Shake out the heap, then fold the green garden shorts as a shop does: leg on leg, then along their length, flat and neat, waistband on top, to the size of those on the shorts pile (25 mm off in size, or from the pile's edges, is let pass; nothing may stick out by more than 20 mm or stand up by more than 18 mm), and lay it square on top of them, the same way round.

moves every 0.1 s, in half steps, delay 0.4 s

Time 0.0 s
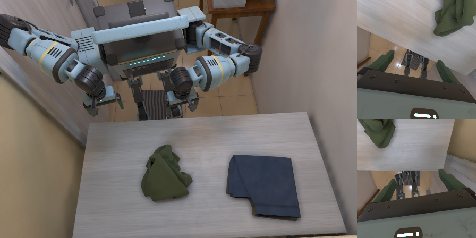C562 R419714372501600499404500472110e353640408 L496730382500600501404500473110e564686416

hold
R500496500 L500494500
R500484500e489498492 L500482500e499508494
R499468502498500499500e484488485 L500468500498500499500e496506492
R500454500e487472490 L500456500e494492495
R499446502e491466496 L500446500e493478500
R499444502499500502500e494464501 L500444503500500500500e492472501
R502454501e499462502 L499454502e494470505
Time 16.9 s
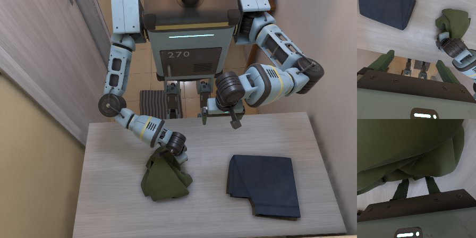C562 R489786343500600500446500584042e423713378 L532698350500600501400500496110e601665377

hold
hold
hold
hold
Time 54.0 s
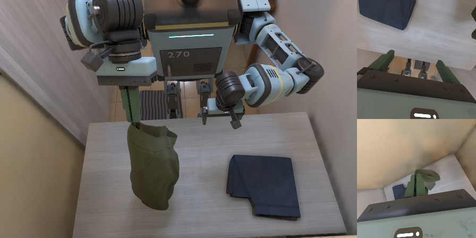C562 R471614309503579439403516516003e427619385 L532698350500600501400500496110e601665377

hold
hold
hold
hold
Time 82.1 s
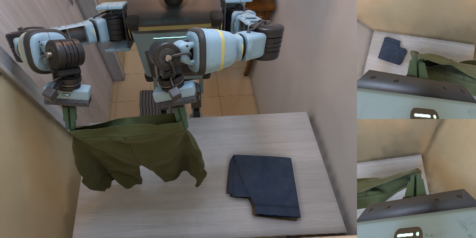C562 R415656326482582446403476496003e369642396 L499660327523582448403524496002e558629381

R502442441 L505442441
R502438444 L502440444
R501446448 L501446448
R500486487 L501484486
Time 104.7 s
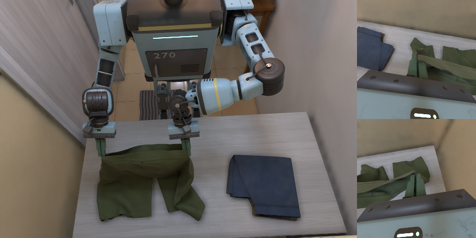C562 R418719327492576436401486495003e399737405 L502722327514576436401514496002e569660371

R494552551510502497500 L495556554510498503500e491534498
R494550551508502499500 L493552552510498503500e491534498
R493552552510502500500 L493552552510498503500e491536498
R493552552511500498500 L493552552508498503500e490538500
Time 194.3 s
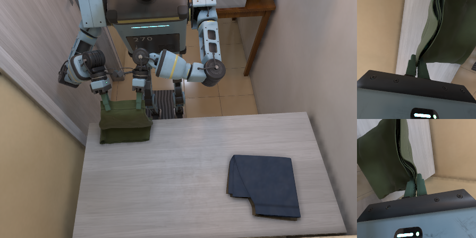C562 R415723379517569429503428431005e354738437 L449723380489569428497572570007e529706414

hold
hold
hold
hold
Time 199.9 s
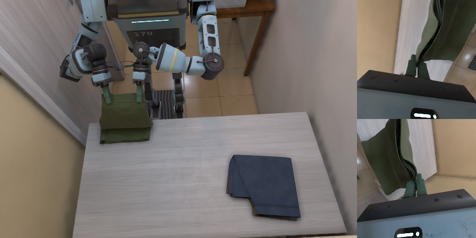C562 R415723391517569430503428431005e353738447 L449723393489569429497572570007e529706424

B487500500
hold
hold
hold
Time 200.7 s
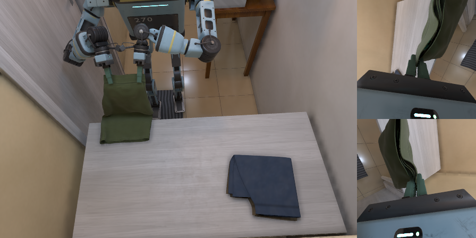C562 R413723414517569430503428431005e352738473 L447723415489569428497572569007e527706449

hold
hold
hold
hold
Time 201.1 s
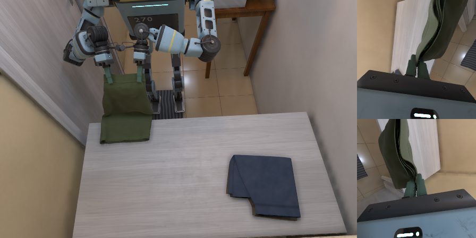C562 R413723414517569429503428431005e352738473 L447723416489569428497572569007e527706449

hold
hold
hold
Re516514502
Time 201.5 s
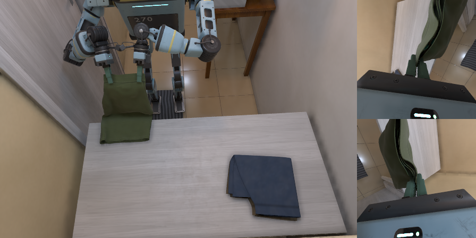C562 R413723415517569429503428431005e352738473 L447723416489569428497572569007e527706449

Re533530503
Re543536503
Re542532504
hold
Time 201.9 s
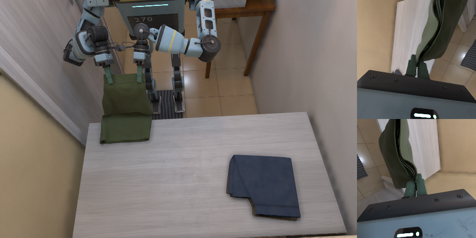C562 R413723415517569429503428431005e352738473 L447723416489569428497572569007e527706449

hold
hold
hold
hold
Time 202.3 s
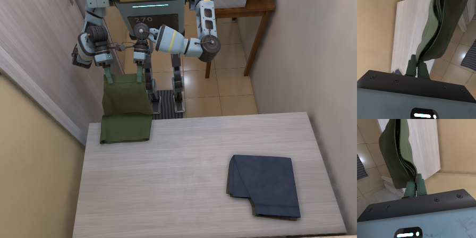C562 R414723415518569429503428431005e360745474 L447723416489569428497572569007e527706449

R500502500 L500504500
R500522500497500500500 L500522500
R500542500496500499500e493526540 L500542500497500500500
R500552500496500499500 L502554501496500499500
R500552500496500499500 L503554500496500499500
R500552500494500501500 L501552498496500499500
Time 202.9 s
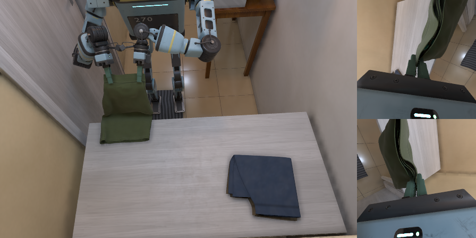C562 R413723415517569429503428431005e360745474 L447723416489569428497572569007e527707449

R500552500 L500552500496500499500
R500552500496500499500 L500554500
R501552498496500499500 L503554500497500500500
R501552498496500499500 L503552500496500499500
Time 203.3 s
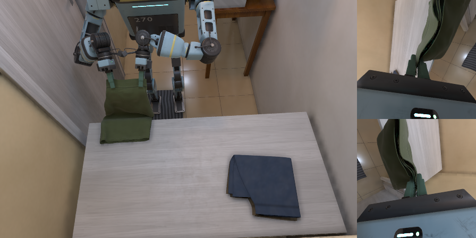C562 R413732414517567428503427432005e358751483 L447732416489567427497573568007e529712451

R502548501496500499500 L500548500496500499500e504518508
R500530500 L500530500
R500510500
hold
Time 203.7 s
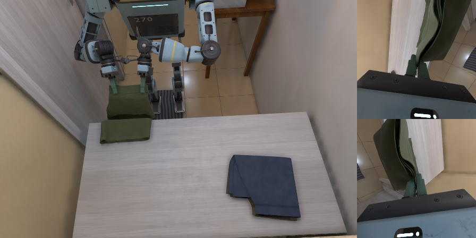C562 R413745414517565426503424435005e355755493 L447745416489565425497575566007e530719453

hold
hold
hold
R500498497
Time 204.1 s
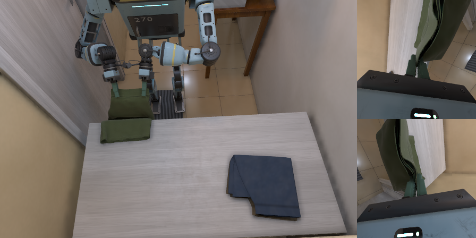C562 R414752414518564425503423436005e354756499 L448752416490564424497577564007e530721454

hold
hold
R500498500 L498500499
hold
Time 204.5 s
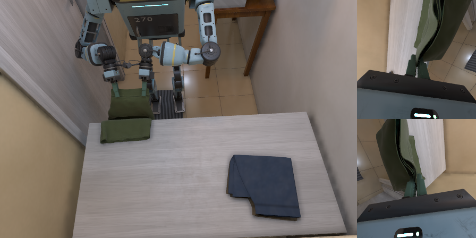C562 R414752414518564425503423436005e354756499 L448752416490564424497576564007e530721454

hold
hold
hold
hold
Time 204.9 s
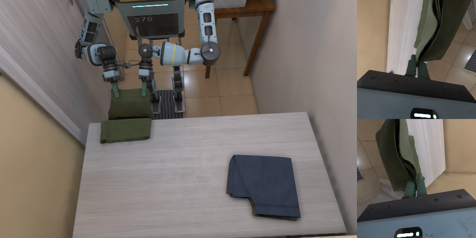C562 R414752414518564425503423436005e354756499 L447752416490564424497576564007e530721454

hold
B504500500
B514500500
B529500500
B543500500
L502504491 B553500500
B555500500
B552500500
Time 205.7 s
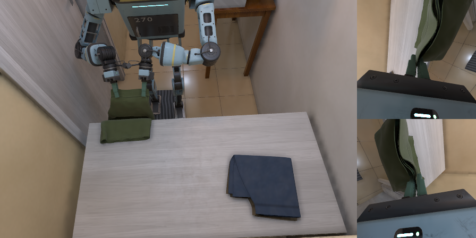C562 R414751412518563425503423436005e354756496 L447752414490564424497577564007e530721452

B543500500
B529500500
B513500500
hold
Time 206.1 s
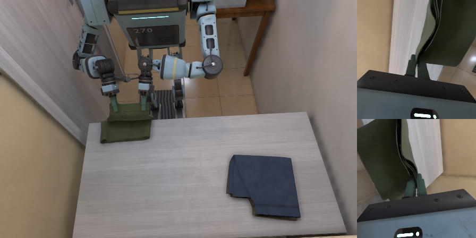C562 R415752390518564425503424436005e355756475 L449752392490564424497576565007e531721431

hold
hold
hold
hold
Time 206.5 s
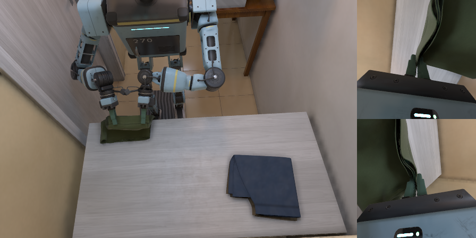C562 R416752375518564425503424435005e356756461 L449753377490564424497576565007e532721417

hold
hold
hold
hold
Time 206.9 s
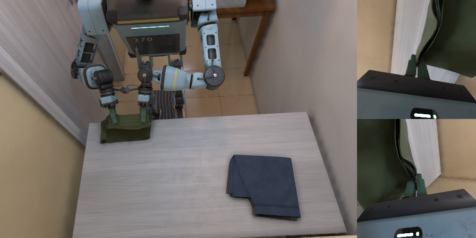C562 R416752377518564425503423436005e356756462 L449752379490564424497576564007e532721418

R500500500
hold
hold
R500510497510500500500 L500508497512500501500
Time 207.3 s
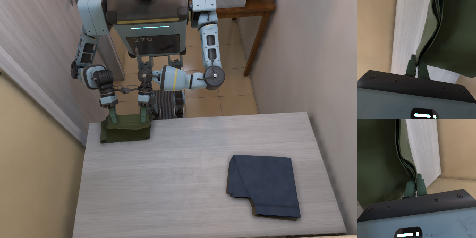C562 R416752377518564425503423436005e356756462 L449752379490564424497576564007e532721417

R500518493523498500500 L500518493523502503500
R502520491528498499500 L502522491528502503500
R500520493530498500500 L500520493529500505500
R501520496530498500500 L499520494529500505500
R499520494528500499500 L499520494528502503500
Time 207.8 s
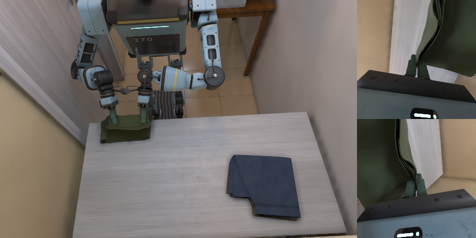C562 R415753377518568429503427432005e356756461 L449753378489568428497572569007e532721417

R500520493527500501500 L500518493528502503500
R500520493529498502500 L500518493528502503500
R503522490530498500500 L501522488528502503500
R502526484528500499500 L502528484526500502500
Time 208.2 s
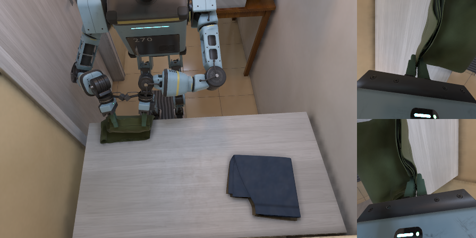C562 R416758375519582445504444417005e359754452 L449758377487582444496556583007e533722418

R500528483527500501500 L502530481526500502500
R500528483527498501500 L502528481525500504500
R502528481526498499500 L500526483525500504500
R502528481526500499500e508476466 L502528481526500502500
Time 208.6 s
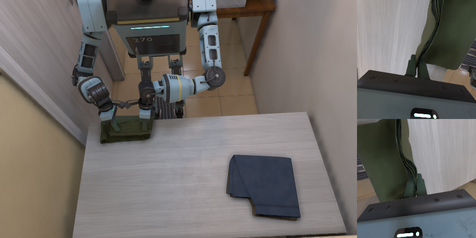C562 R416762373520591464504463407005e363752445 L449762375484591463496537593007e532722418

R502526481523500500500e507476468 L502528481523500503500
R499524482520500500500 L500526483519500502500
R502526484518500499500 L501524486518500503500
R499526484517500500500 L502524484518500503500
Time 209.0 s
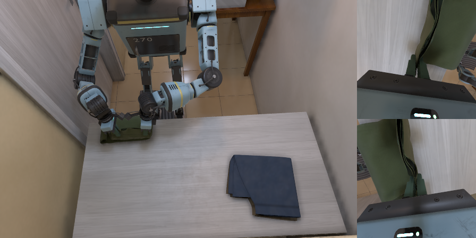C562 R416769369520597483505482402005e367749438 L450769371482597481495518598007e528723418

R500524483517500500500 L502526481518500503500
R501522486517500500500 L500524483516500502500
R502514491510500500500 L500514490510500500500
hold
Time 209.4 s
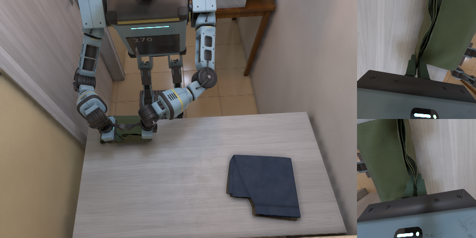C562 R416774365520598498505497400005e370745432 L450774367480598496495503600007e522722417

hold
hold
R500500500503500500500
hold
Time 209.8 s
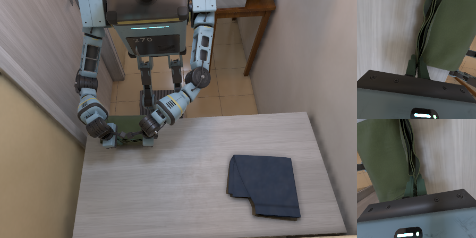C562 R416778362520598507505506400005e375742427 L450778364479598506495493600007e514721417

R500500500 L502500501
hold
hold
hold
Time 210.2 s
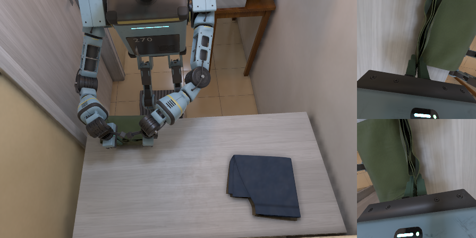C562 R416778363520598508505507400005e375742427 L450778364479598506495493600007e514721417

hold
R500506497 L500508497
R499514492 L500514493
R501516488 L500518490
R501514488500500500510 L501516488500500500504
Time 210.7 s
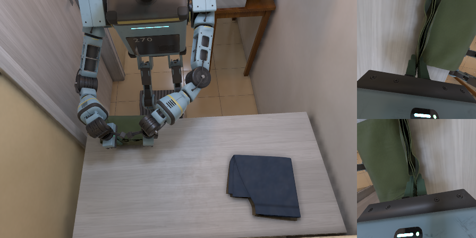C562 R416778363520598508505507400005e375742427 L450778364479598506495493600007e515721417

R502510491497500500506 L500510490497500500500
R500504490496500499508 L500502490497500500515
R501500488496500499500 L500500490496500499500
R501500488496500499516 L500500487494500501511
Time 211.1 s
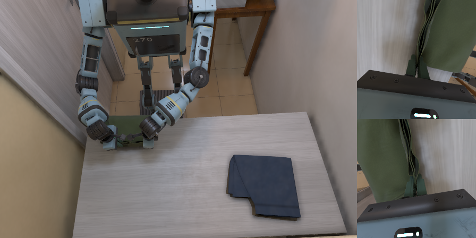C562 R416781361520598508505507400007e376742426 L450781363479598506495493600007e513721417

R501502486494500501500 L501500486496500499500
R500500483494500501511 L502500484496500499511
R500498483496500499500 L500498483494500501500
R500500483496500499511 L502500481496500499511
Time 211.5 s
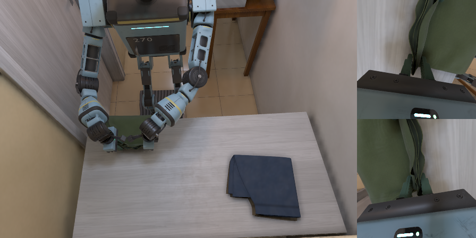C562 R417782358521598505505504400029e377741426 L450782360479598503495496600029e511721417

R502500481494502501500 L502500481496500499500
R500498483494500501505 L500498483496500499506
R501496488496500499500 L501496488494500501500
R500494493496500499506 L499494494494500501505
